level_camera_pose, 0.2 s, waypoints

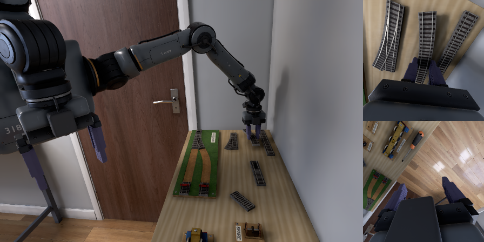R -217 204 331, 0 100 0, -75 0 -67, 94. L 299 486 929, 0 100 0, 100 0 -3, 31. Base. Camera 522, -4 37 93, 100 10 0
R446551333500600500425500433094 L575622482500600500600500497031 B500500500

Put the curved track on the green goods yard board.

L568618478500600499600500497029
